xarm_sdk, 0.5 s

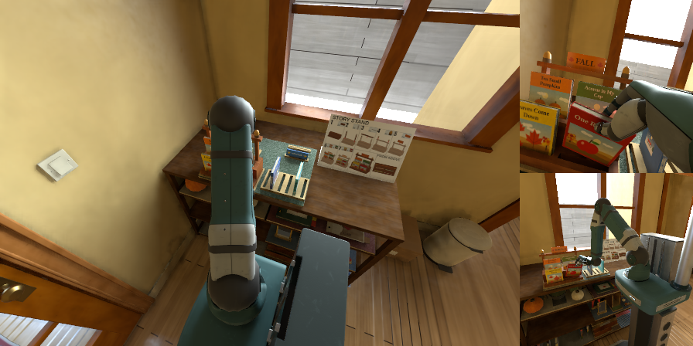R 282 -488 181, 54 -47 -70, -14 -87 48, 2, tips 15 34 124, 16 58 126, 6 45 63. Base. Head -70 47. Camera -33 98 843, 23 -64 -73, -94 -34 0
arm.set_servo_cartesian([282.2, -488.0, 181.4, 145.6, -32.5, 10.9])
arm.set_gripper_position(17)
arm.move_thumb(15.2, 34.4, 123.8)
arm.move_index(15.7, 57.8, 126.1)
arm.move_middle(6.5, 44.9, 62.7)
base.move(0.0, 0.0, 0.0)
head.move(-69.9, 47.0)

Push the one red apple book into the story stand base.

arm.set_servo_cartesian([290.0, -480.5, 175.6, 145.1, -33.6, 11.9])
arm.set_gripper_position(0)
arm.move_thumb(17.2, 47.4, 119.8)
arm.move_index(17.8, 42.5, 120.7)
arm.move_middle(6.5, 45.0, 62.7)
base.move(0.3, 0.0, 0.0)
